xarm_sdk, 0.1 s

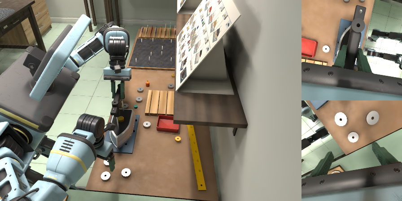R 405 -200 109, -1 0 -100, 95 -30 -1, 97. L 433 71 225, 0 -38 -92, -100 1 0, 26. Base. Camera 652 -697 862, -7 76 -65, 100 9 -1
right.set_servo_cartesian([405.0, -199.9, 109.4, -179.4, 0.1, 72.7])
right.set_gripper_position(752)
left.set_servo_cartesian([432.8, 71.5, 225.3, -179.8, -22.5, -90.4])
left.set_gripper_position(198)
base.move(0.0, 0.0, 0.0)

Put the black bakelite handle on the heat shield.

right.set_servo_cartesian([405.3, -199.6, 109.3, -179.4, 0.1, 72.7])
left.set_servo_cartesian([432.8, 71.4, 217.7, -180.2, -22.7, -90.3])
left.set_gripper_position(2)
base.move(0.0, 0.2, 0.0)
